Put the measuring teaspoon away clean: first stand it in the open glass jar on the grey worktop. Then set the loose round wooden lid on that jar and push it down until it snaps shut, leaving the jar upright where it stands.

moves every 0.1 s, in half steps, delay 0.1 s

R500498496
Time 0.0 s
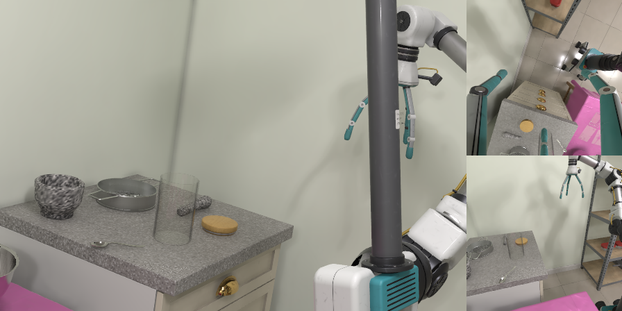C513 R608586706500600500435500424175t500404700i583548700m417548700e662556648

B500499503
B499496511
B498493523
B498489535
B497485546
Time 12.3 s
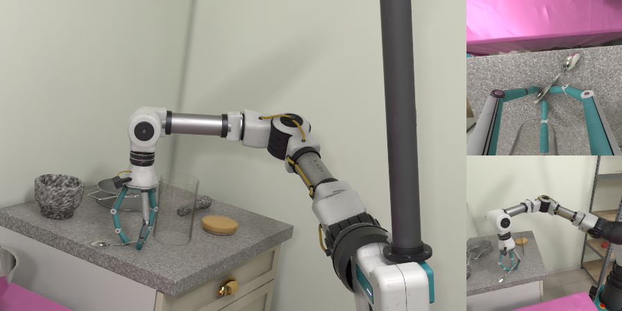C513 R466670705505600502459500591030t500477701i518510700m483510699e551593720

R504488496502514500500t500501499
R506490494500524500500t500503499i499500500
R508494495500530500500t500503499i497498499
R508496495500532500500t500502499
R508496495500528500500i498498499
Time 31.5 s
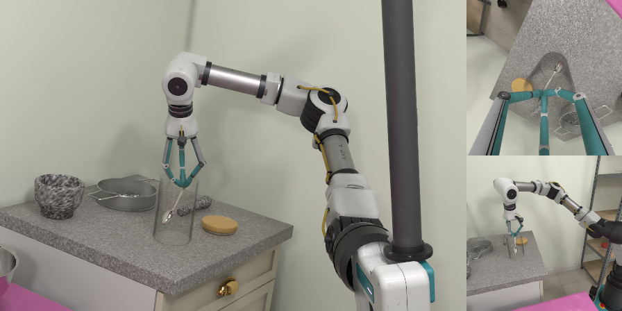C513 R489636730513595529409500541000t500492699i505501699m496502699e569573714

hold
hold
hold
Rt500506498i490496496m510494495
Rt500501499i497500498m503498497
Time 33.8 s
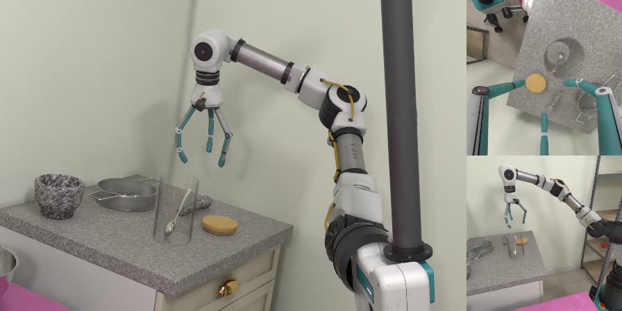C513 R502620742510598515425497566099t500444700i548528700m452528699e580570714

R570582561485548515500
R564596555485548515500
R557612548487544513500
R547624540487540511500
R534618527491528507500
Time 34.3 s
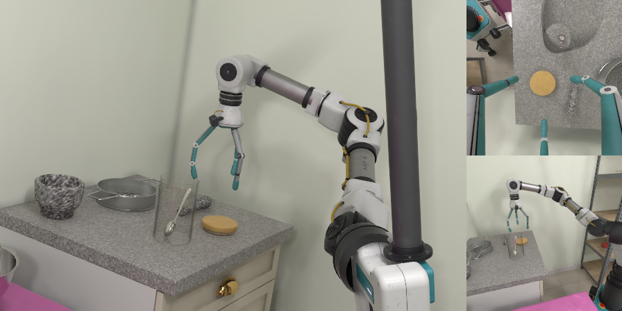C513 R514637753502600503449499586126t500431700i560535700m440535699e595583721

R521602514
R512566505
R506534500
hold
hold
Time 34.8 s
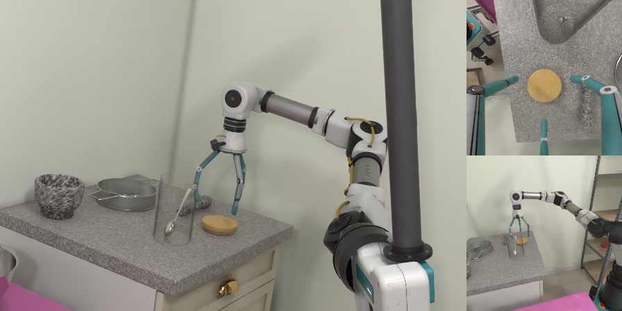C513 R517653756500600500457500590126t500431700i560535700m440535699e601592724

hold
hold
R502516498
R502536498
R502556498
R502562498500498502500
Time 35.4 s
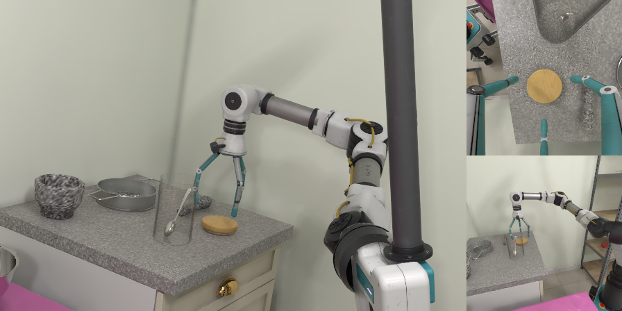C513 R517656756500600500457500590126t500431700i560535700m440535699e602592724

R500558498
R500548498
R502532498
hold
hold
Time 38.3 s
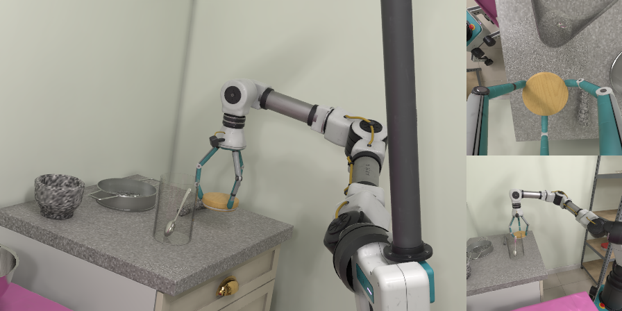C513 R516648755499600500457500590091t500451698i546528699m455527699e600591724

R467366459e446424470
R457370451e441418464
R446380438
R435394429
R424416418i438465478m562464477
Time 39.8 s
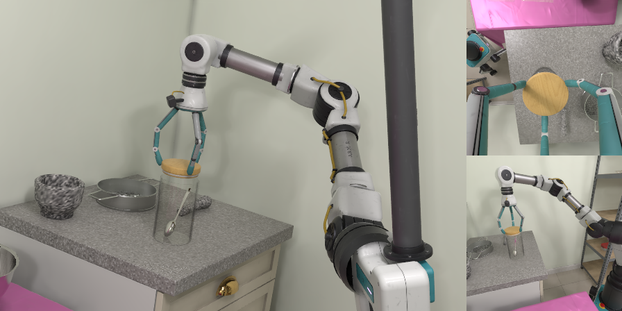C513 R487623726500600500457500590091t500451698i546529699m455528699e575568712

hold
R504504498
R506510498
R506516498
R504518498
R502516498
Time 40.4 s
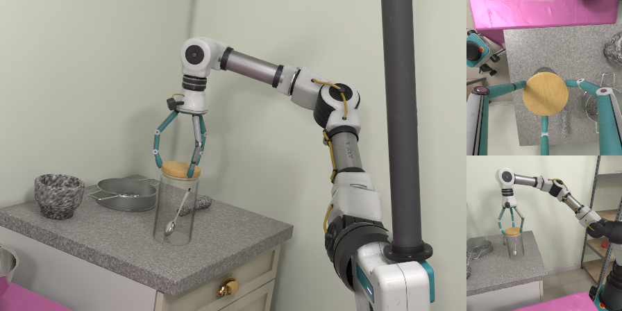C513 R487625726500600500457500590091t500451698i546529699m455528699e576569713

R502512498
Rt500544490i438466478m563466477
hold
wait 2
R502504498
R502510498
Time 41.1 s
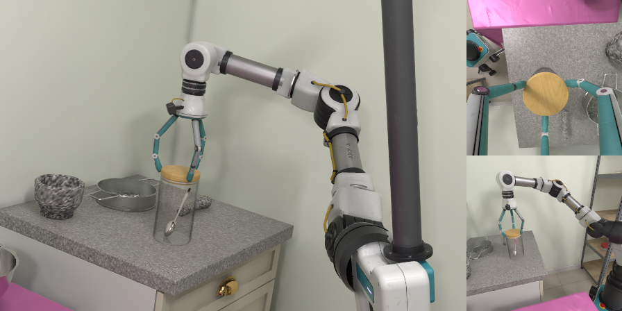C513 R487627726500600500457500590091t500451698i546529699m455528699e576570714

R502516498
R502516498
R502518498m562466478
R502522498
hold
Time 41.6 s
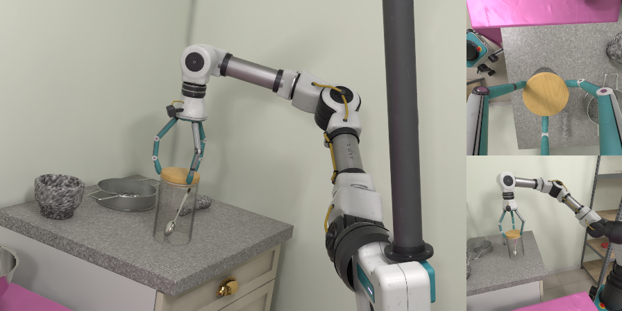C513 R487629726499600501457499590091t500452698i546530699m455528699e577571714

hold
Rt500545489i440462479m560462478
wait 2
R502514500t500523497i468480495m532480495
R502510500t500501500i500500501m500500501
R502506500t500499500i501501500m499501500
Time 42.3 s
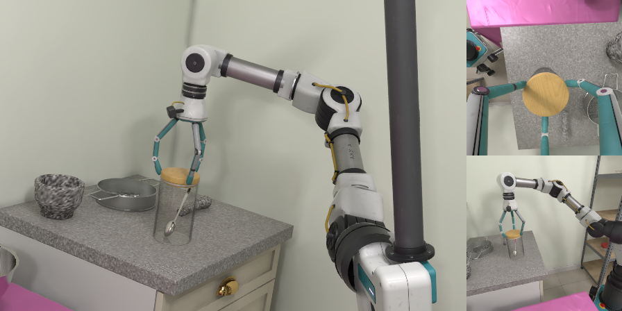C513 R487629726499600501457498590092t500452698i546530699m455528699e576571715

R502502500t500499500i501501500m499501500
R502492500t500499500i501501500m500501500
R504486498t500499500i502501500m499501500
Rt500489501i507503500m493503500
R502488496t500482501i512505500m489505500
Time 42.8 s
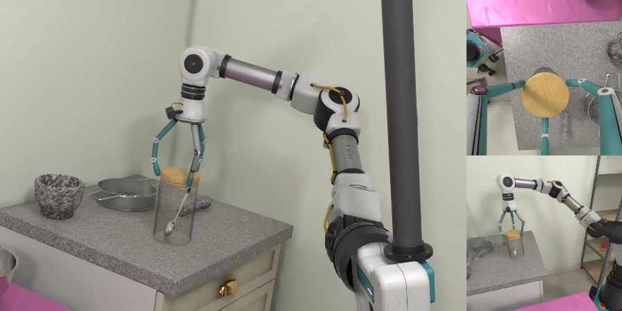C513 R487630726500600500457500590098t500448698i549531700m452530699e576572715

R502480496t500480501i514506500m486506500
R502468496t500490500i509503500m492504500
R502444496i503500500m496501500
R502422498t500501500i499499500
R502402498
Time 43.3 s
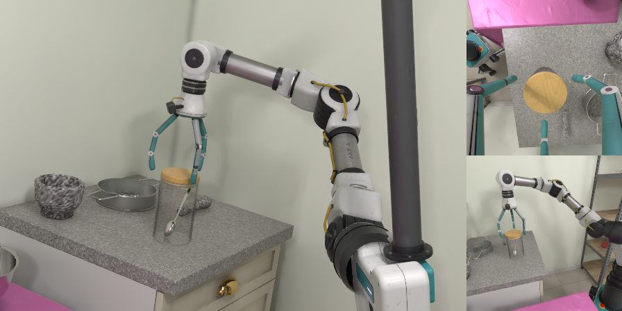C513 R487624726500600500457500590132t500428699i564537700m438536699e575569712

R502392498
R502400496
R502416498
R502444496
hold
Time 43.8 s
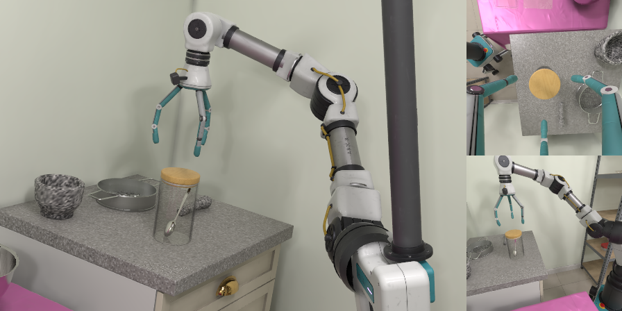C513 R487607726499600500457500590131t500428699i563536700m438536699e571562706

hold
hold
R502496498
hold
hold
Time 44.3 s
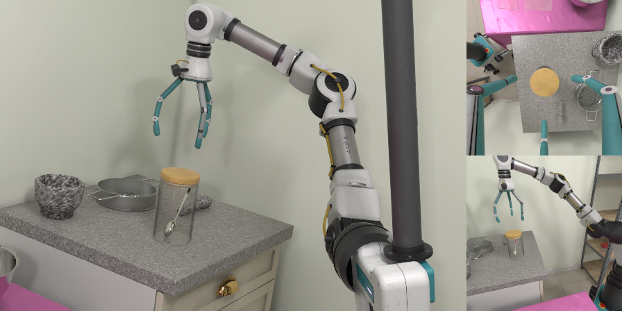C513 R487604726500600500457500590131t500428699i563536700m438536699e571562706

hold
hold
hold
hold
hold
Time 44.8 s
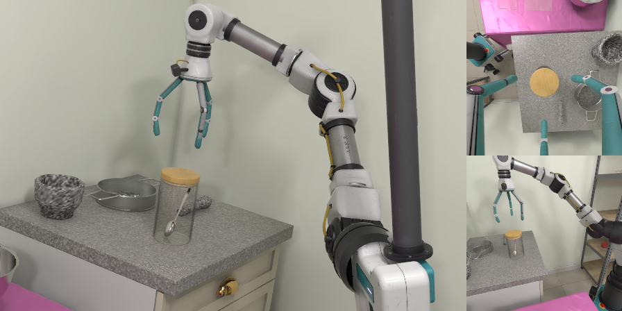C513 R487604726500600500457500590131t500428699i563536700m438536699e571562706

done
